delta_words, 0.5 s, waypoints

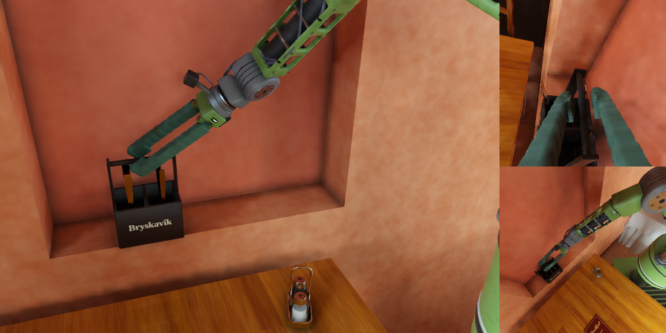R -243 450 919, -80 60 3, -28 -42 86, 28. Camera 644, 0 45 89, 100 0 0

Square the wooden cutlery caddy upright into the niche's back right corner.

R right 0 tipaway 0 close 28
